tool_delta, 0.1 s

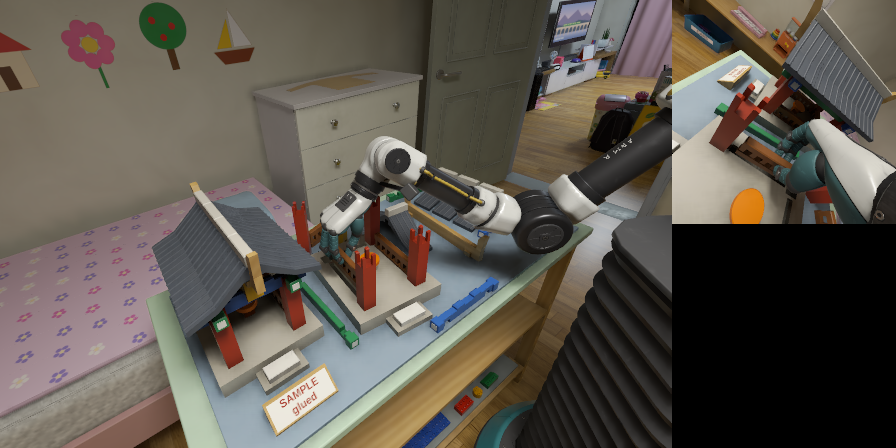R -15 440 550, -6 100 2, -87 -4 -49, 7, tips 15 37 124, 24 59 125, 6 59 125, -10 43 56, -22 42 51. Base. Camera 545, -4 55 84, 100 7 0

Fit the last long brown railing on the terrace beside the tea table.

R509502506500499500493t503521492i498489496m500490496r500500500l501499501 B500500500
